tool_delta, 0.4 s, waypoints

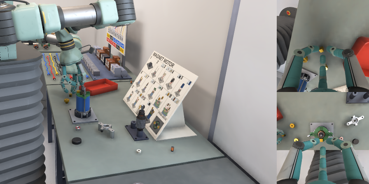R -221 408 1143, 25 96 10, -15 15 -98, 21, tips 0 -19 147, 16 10 147, -16 9 146. L -305 545 1383, -2 99 -16, 13 16 98, 24, tips 0 20 147, 17 -10 147, -17 -10 147. Base. Camera 1378, 3 36 93, 100 -8 0

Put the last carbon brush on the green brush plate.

R598530490495493491500t500500500i500500500m500499500 L500502513500500500487t500493500i494504500m507504500 B500500500
